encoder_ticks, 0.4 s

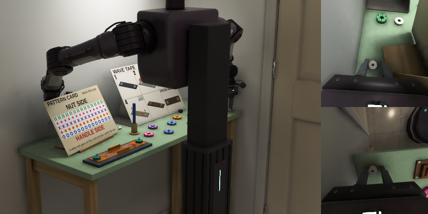R joints 67 76 -121 43 -43 31 -110, 288 -729 16, 0 0 -100, -5 100 0, 35. L joints 72 20 -108 50 -37 30 -138, 598 54 25, 3 -58 -81, -100 -4 0, 35. Torso joints 801. Base. Camera -1130 1413 732, 64 -72 -27, -75 -66 0
2806,2918,672,2542,1555,2405,795,35,2864,2274,819,2617,1626,2384,482,35,801,0,0,2048

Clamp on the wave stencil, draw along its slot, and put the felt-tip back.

2806,2918,672,2543,1555,2405,795,35,2857,2265,815,2601,1632,2389,480,35,801,0,0,2048
